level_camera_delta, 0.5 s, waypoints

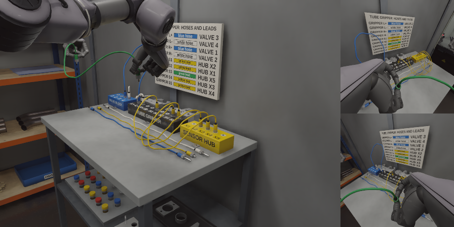R -97 153 818, -58 78 24, 54 14 83, 2, tips 16 33 109, 22 56 110, 5 45 63, -12 43 55, -28 40 51. L -390 152 1160, 14 78 -61, -91 -15 -40, 3, tips 15 -32 108, 22 -55 110, 5 -45 62, -12 -43 56, -28 -40 51. Base. Camera 1309, 0 32 95, 100 -1 0

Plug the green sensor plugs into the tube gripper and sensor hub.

R500501499500500500499t502507497i500492495m500500500r500500500l500500500 L500500500500500500497t501495499i499507495m500500500r500500500l500500500 B506429501
